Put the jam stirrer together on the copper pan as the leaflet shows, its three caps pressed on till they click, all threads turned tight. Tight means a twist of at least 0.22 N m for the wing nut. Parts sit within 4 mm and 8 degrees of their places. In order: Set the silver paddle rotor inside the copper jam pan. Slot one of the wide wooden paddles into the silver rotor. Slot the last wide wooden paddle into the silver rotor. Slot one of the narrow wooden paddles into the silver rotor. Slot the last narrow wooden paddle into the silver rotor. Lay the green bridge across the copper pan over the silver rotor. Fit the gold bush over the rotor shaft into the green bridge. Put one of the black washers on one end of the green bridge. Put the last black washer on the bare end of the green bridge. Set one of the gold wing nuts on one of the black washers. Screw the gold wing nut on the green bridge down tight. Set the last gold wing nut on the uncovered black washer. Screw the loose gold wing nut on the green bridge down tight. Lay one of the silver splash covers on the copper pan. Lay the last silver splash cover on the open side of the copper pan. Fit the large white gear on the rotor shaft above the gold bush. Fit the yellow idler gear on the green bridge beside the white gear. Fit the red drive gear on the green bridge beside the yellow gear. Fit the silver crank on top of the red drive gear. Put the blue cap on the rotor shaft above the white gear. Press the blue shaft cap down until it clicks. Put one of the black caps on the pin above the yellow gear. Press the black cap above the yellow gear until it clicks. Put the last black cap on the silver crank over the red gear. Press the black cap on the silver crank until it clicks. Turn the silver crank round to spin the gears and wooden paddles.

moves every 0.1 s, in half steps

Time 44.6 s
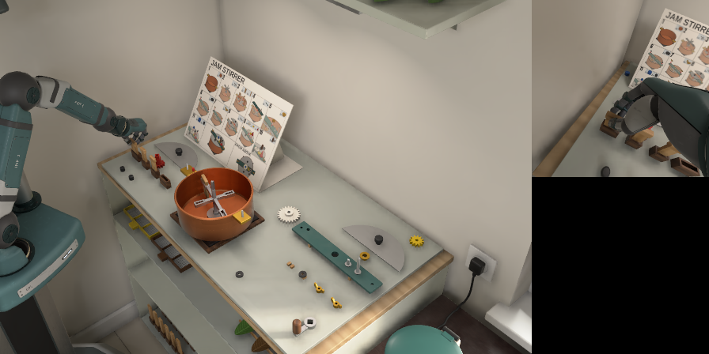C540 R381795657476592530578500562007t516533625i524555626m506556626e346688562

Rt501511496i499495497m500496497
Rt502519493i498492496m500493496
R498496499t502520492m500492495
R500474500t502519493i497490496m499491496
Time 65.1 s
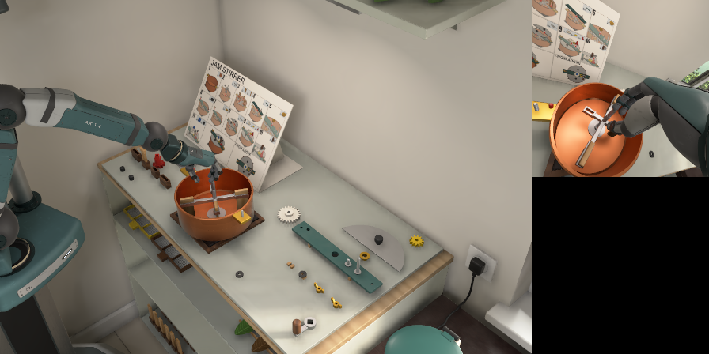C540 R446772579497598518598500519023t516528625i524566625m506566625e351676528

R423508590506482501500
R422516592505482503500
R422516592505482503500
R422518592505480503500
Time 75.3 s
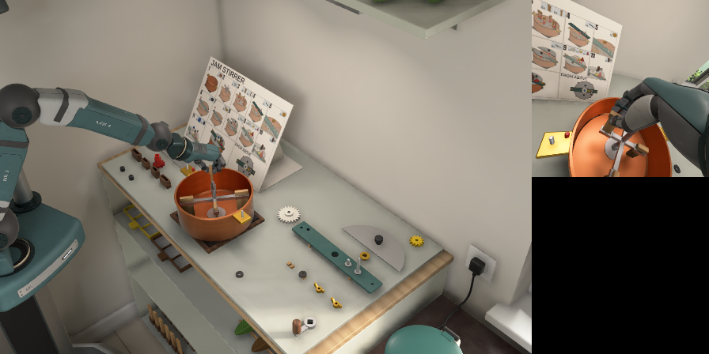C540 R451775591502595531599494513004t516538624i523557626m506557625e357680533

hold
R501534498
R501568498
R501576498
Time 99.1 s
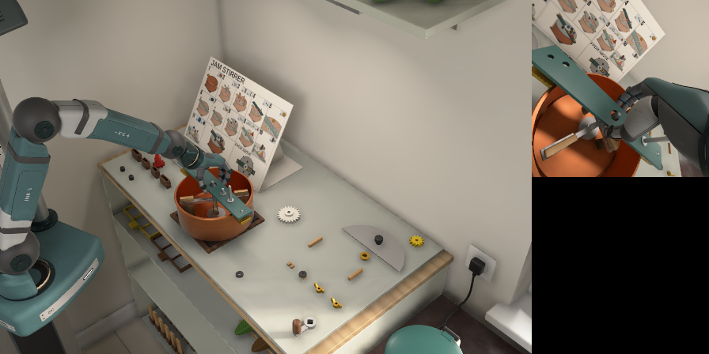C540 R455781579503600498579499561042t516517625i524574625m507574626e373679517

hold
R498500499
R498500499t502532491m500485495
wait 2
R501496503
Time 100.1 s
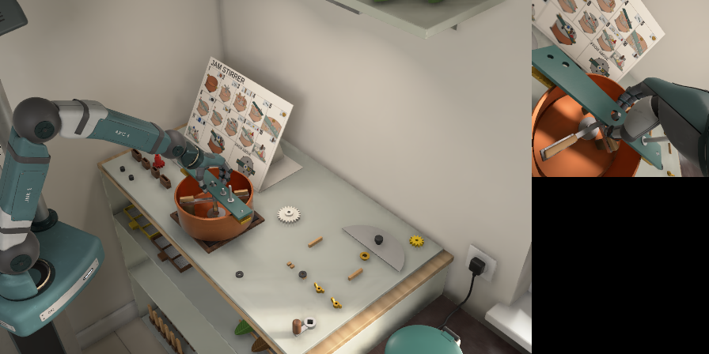C540 R455781579503600498579499561042t516517625i524574625m507574626e373679517

R497498496
R502498496
R504498500
hold
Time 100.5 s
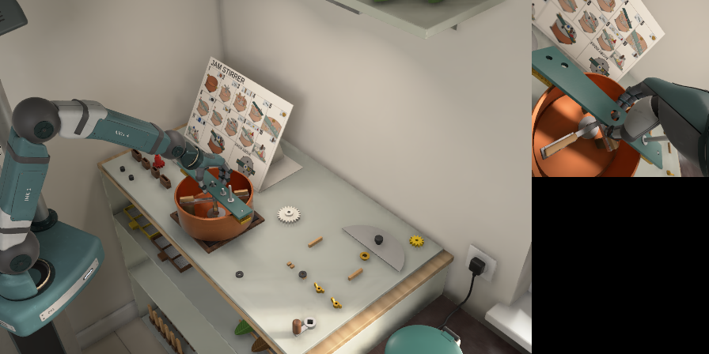C540 R455781579503600498579499561042t515517625i524574625m507574626e373679517

R500498504
R496500503
hold
R498500499
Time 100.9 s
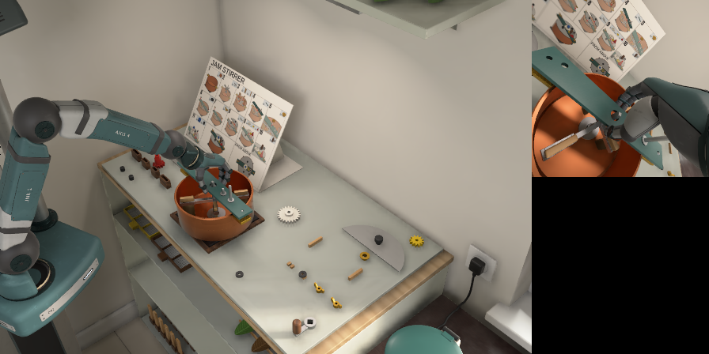C540 R455781579503600498579499561042t516517625i524574625m507574626e373679518

R498498499
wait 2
R498510499
R500522500
R500524500
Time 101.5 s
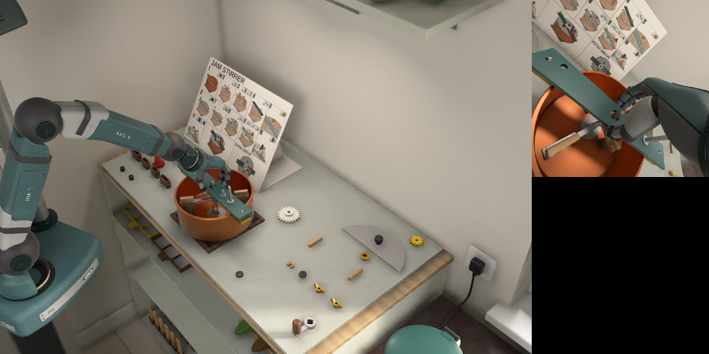C540 R454783579503600498579499561042t516517625i524574625m507574626e374680518

R500514500
R498506499
hold
hold
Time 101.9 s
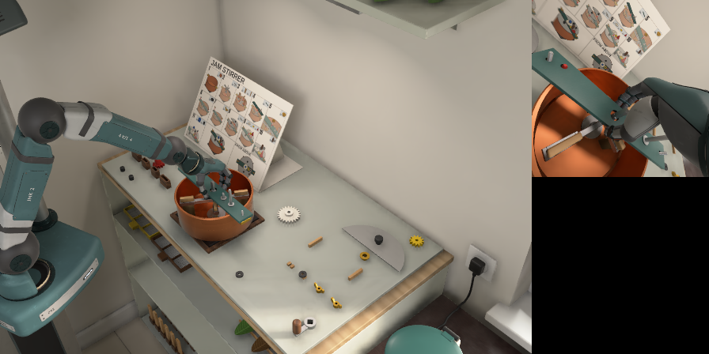C540 R454786579503600498579499561042t516517625i523574625m507574625e375680519

Rt502524494i498487497m499488496
Rt500508499i499496499m500496499
Rt500499500i500501500m500501500
Rt500497500i500503500m500503500
Rt500496500i500505500m500505500
Rt500489500i500514500m500513500
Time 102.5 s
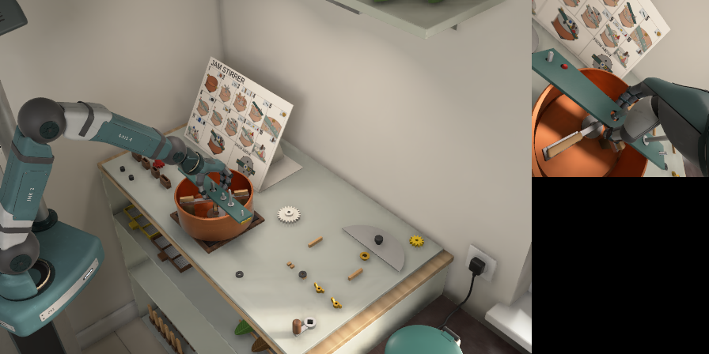C540 R454786579503600498579499561048t515514625i523577625m507577626e375680519

Rt500491500i500511500m500511500
Rt500495500i500507500m499507500
Rm499501500
Ri500499500
R500498500
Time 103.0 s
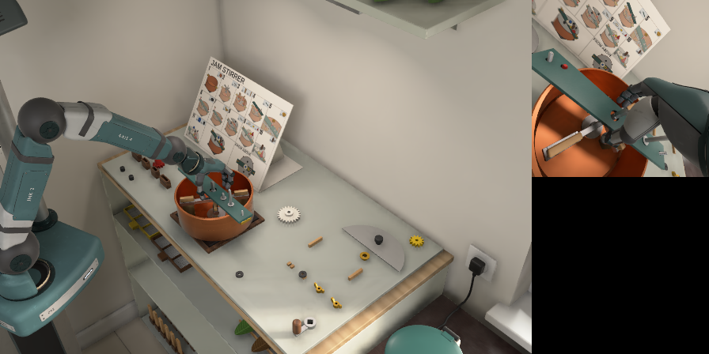C540 R454786579503600498579499561065t515506625i524587626m506587626e375680519

R500478500
R500460500
R498466499
hold
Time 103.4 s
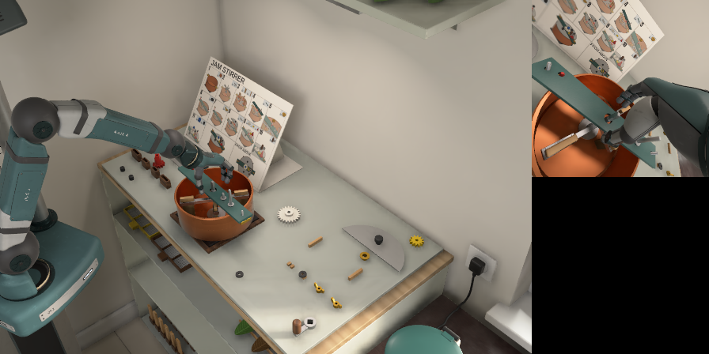C540 R454780579503600498579499561065t515506625i523587626m506587626e372679517

hold
hold
hold
Rt500499500i500503500m500495498
Rt500493500i497509500m499478490
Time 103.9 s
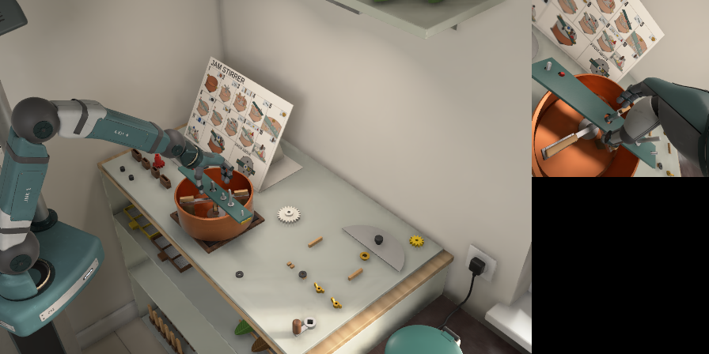C540 R454780579503600498579499561065t515506625i523588626m506584625e372679517

Rt500486500i494515500m499464472
Rt500483498i494515498m500464460
Ri494510498m501478460
hold
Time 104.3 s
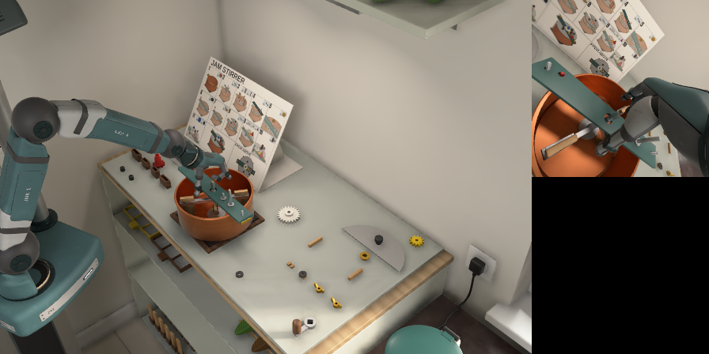C540 R454780579503600498579499561068t515490624i517602625m506546586e372679517

hold
Rm500499496
Rt500499500
Rm500500499
hold
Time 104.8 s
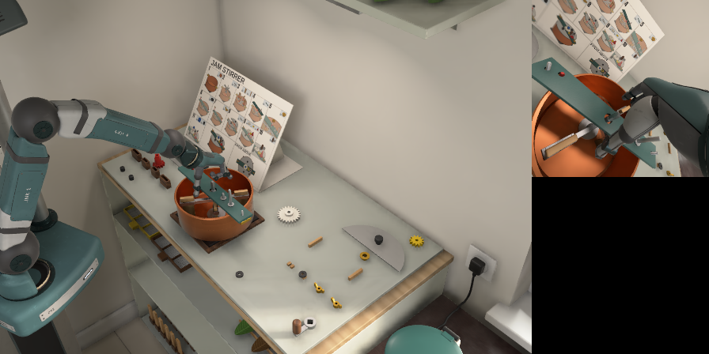C540 R454780579503600498579499561071t515487623i515604624m506543574e372679517

R502498496t500507501i500496501
R525480475502510501500t500517501i500487501
R553460447506524501500t500516501i500487501
R572452428510534503500t500513500
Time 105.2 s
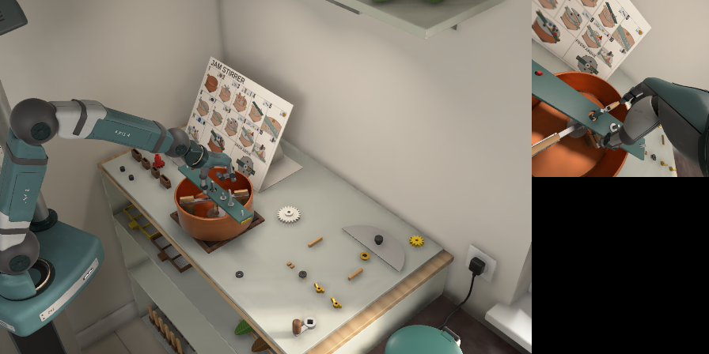C540 R459776574502600500584498555052t515501624i515592626m506544574e372678515

R579462420510536503500t500513500i500492499
R583488417510534503500t500513500i500489500
R583518415511534501500t500507500i500489500
R583534413511534501500t500504500i500495500
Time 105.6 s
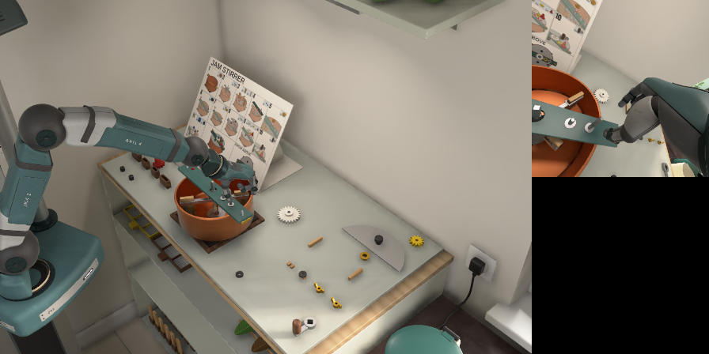C540 R477774557501600508596497529032t515514624i515580626m506544574e378680512

R581538412512534499500t500502500i500495500
R581538412512534499500
R581540412510532498500t500499500i500498500
R583540413510530498500t501510499i501489498m500500498
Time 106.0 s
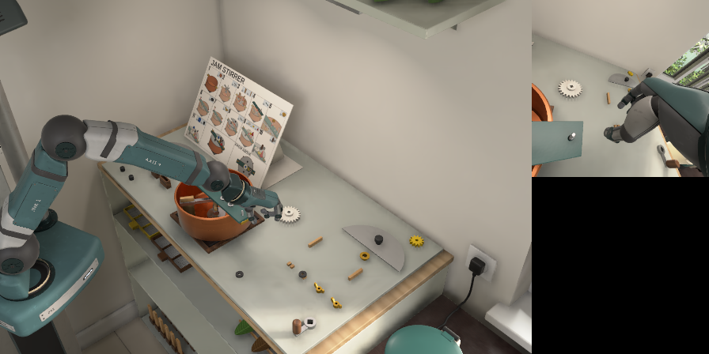C540 R494782540503599515600496506029t515515624i515577626m506544574e389685509

R582540414510530498500t500502500i500497500m500500499
R580540413512530499500t501510499i501490499m500500498
R580540413513530498500t499497501i499505501m500500501
R580540413511530497500t499497500
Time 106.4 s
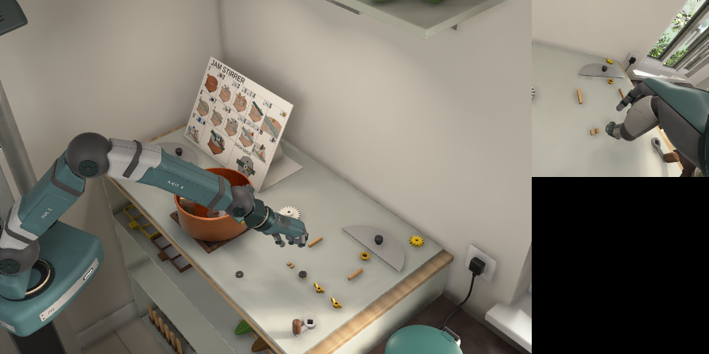C540 R510790524507597522599496484021t516521624i516571625m506543573e401694505

R580538413511528497500
R578538412511526497500
R577540414511526497500t500499500
R579540415511526497500
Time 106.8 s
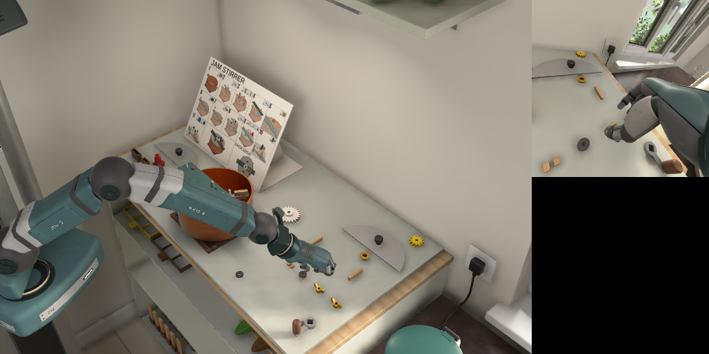C540 R527797507513595527594497466027t515518624i515576626m506544574e412706499

R577538419512524495500
R553528442507516495500
R524512472504508497500
R504500493501502498500
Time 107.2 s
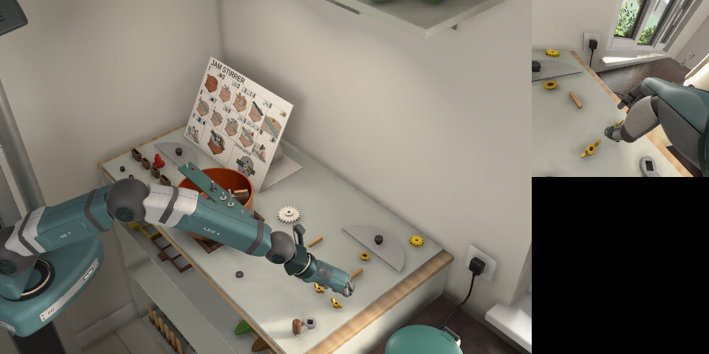C540 R536802498517594530590497456027t515517624i515576626m506544574e419718494

hold
hold
B506500508
B517500524
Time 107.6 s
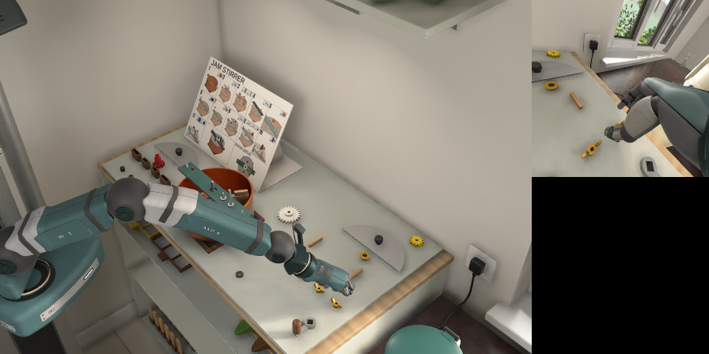C540 R537801500518594530590497457027t515517624i515576626m506544574e420718494

R501502503 B531501544
B540502557
R503502504 B543502562
B540502556
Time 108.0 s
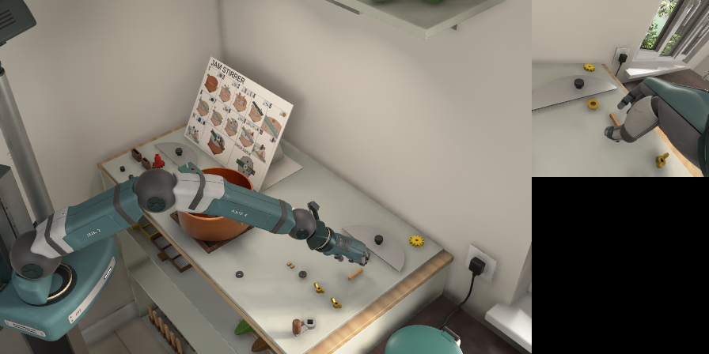C540 R550802526512594533596497472027t515517624i515576626m506544574e433718501

B531501544
R498498499 B518501525
hold
R497496496
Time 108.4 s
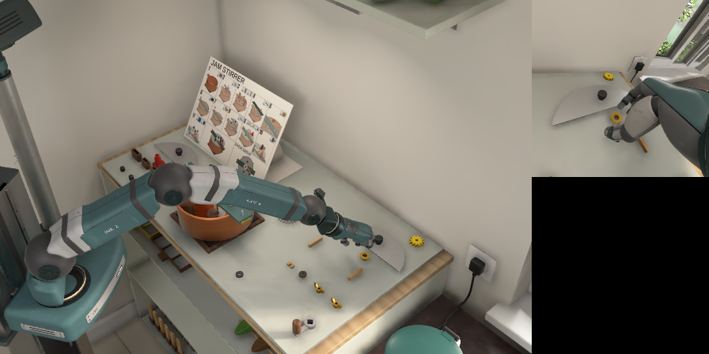C540 R553802537510594533598497478027t515517624i515576626m506544574e441718506

hold
hold
R500500500
hold
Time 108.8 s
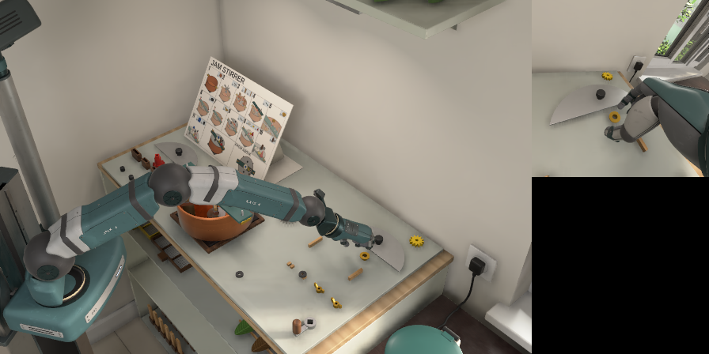C540 R553802536510594533598497478027t515517624i515576626m506544574e441718506

hold
hold
R521520495
R537540490500502500500
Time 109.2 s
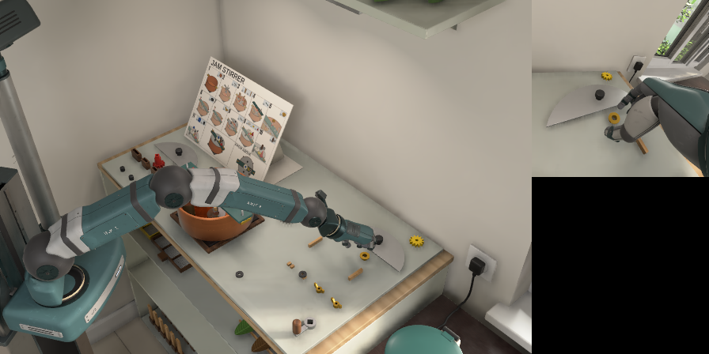C540 R556804536511594533597497478027t515517624i515576626m506544574e442719506

R532550490
R516542495
R504522497
R501510498
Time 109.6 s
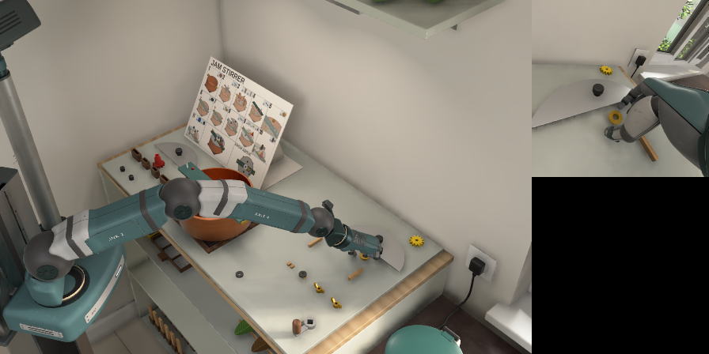C540 R559811535511594533597497477028t515517624i515576626m506544574e445728506

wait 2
Rt500505500i500494500
hold
Rt500505500i500494500
Rt500505500i500494500
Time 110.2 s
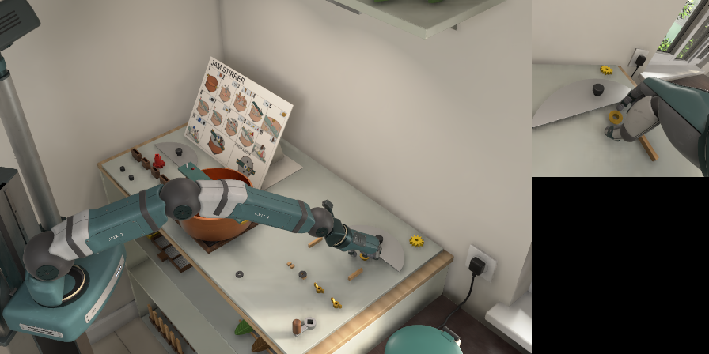C540 R559811535511594533597497477024t515518624i515571626m506544574e445728506

Rt500505500i500494500
Rt500501500i500494500
Ri500493500
Ri501493500
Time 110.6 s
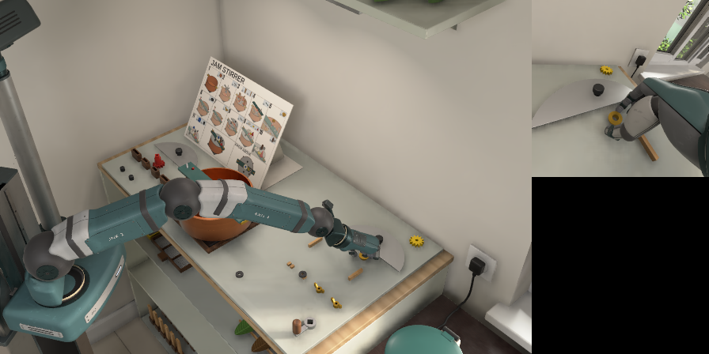C540 R559811535511594533597497477020t515519625i515564626m506544574e445728506

Ri501493500
Ri501493500
Ri501493500
Rt499504500i500496499
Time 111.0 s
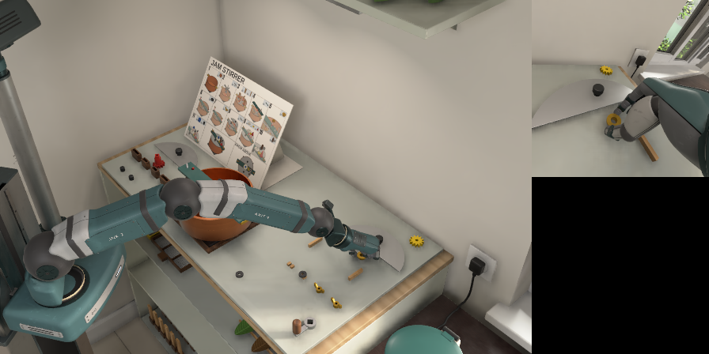C540 R559811535511594533597497477017t516519625i516557627m506544574e445728506

Rt500511498i501491496m500500498
Rt501517497i502487494m500500497
R484488505t501519496i503485494
R459462517500496500500t501520496m500500497
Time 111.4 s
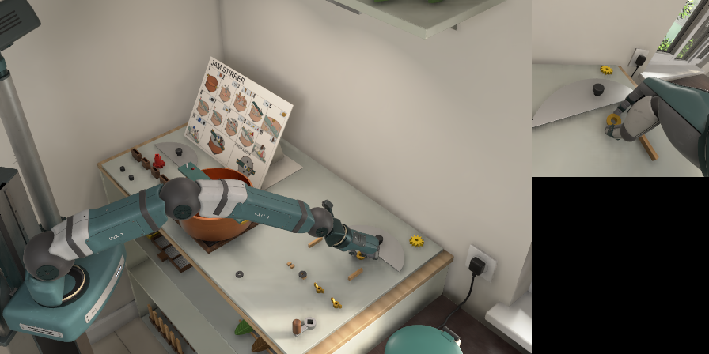C540 R558811535510594533597497477014t516520624i516555625m506544572e445727506

R430442529500494500500t501517497i502487495m500500497
R411440536500492500500t501514498i501488496m500500497
R402450539500490500500t501515497i501486494m500500497
R401456542500490500500t501517497i502484494m500500497
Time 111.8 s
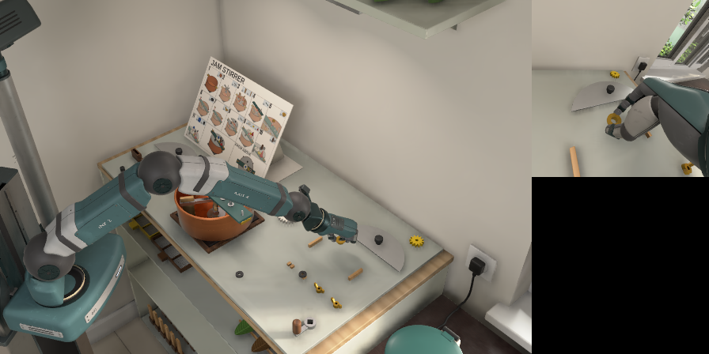C540 R542800542509594534598497482014t515521625i516557626m506544568e434708508

R400456544499488502500t501517496i503483493m500500497
R400454544499488502500m500500497
R400454544499488502500m500500497
R399454546499488502500
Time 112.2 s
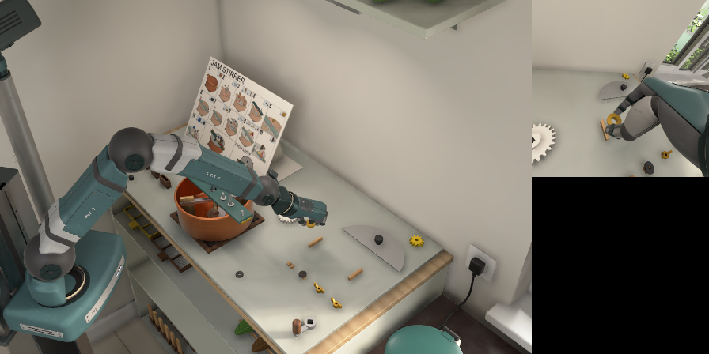C540 R522791550507594534599496490014t515521625i516556626m506544565e421693509

R399456546499486502500
R400456547499486502500t502518496i503484494m500501499
R400456547501486503500
R399454546501486503500
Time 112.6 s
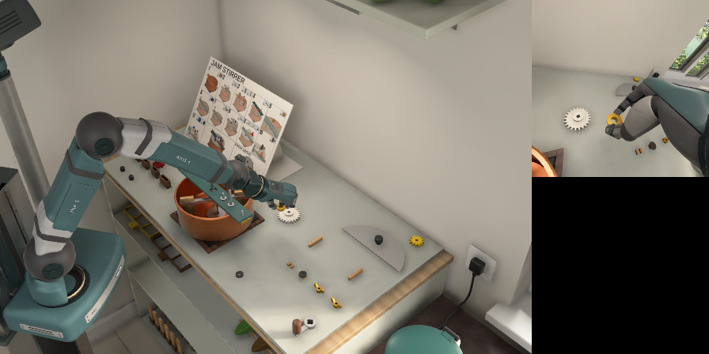C540 R501782558503594535600497500014t515521624i516556626m506545563e406683508

R399454546500484500500
R399454546500482500500
R398460548499482502500
R395468548499480502500
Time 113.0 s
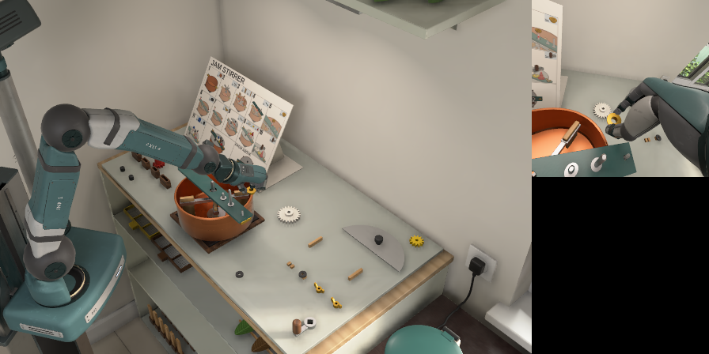C540 R481773566500594535599496511014t515521624i517556626m506545563e390676505

R392478549499480502500
R391488551499478502500
R412494542501482503500
R453498525
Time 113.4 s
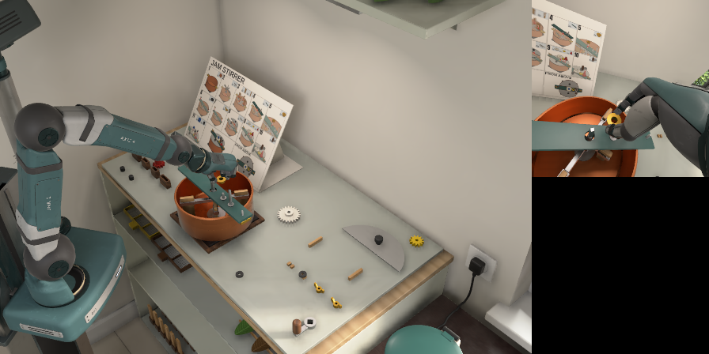C540 R461770575495594534597497525014t515521624i517556626m506545563e380673502

hold
Rt502512498i501488496
Rt502508499i501492498
Ri501492497
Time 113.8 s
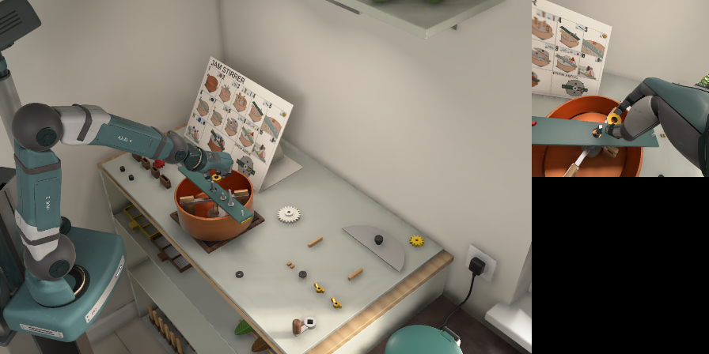C540 R459770576494594534597497526015t516521625i516557626m506545563e379673502

hold
R499500502t500509498
hold
hold
